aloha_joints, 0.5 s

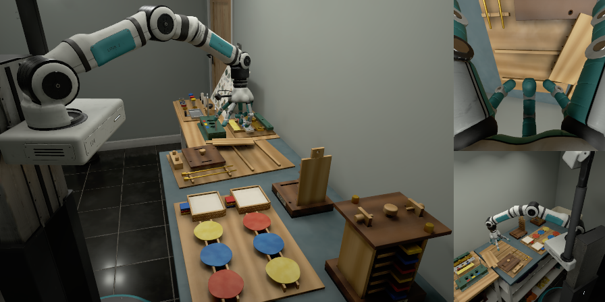R joints -47 64 55 -8 66 -6, 554 480 164, 3 -16 -99, 56 82 -11, 101, tips 0 -121 126, 111 -36 130, 20 28 147, 11 -16 109, -33 -11 146. Torso joints 870. Base. Camera 543 -783 647, -4 90 -44, 100 4 -1
[-0.818, 1.118, 0.958, -0.146, 1.160, -0.098, 0.64, 0.000, -0.121, 0.126, 0.111, -0.036, 0.130, 0.020, 0.028, 0.147, 0.011, -0.016, 0.109, -0.033, -0.011, 0.146, 0.870, 0.000, 0.000, 0.000]

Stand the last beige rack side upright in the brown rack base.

[-0.888, 1.152, 0.959, -0.152, 1.123, -0.843, 0.63, 0.000, -0.123, 0.124, 0.111, -0.036, 0.129, 0.020, 0.028, 0.147, 0.011, -0.015, 0.109, -0.032, -0.010, 0.147, 0.870, 0.000, 0.000, 0.000]
